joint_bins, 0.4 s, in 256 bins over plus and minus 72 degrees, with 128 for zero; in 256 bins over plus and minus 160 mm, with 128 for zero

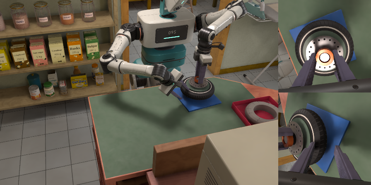R joints 82 37 -74 83 -61 81 27, 481 -58 76, -20 64 -75, 23 -71 -67, 51. L joints 127 14 -114 88 -53 80 144, 451 43 127, 0 0 -100, 99 -14 0, 43. Torso joints 283. Base. Camera 1494 -623 965, -75 24 -62, 29 96 1

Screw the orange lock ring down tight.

128 128 128 128 128 128 128 101 119 131 140 128 118 136 49 61 128 128 128 128
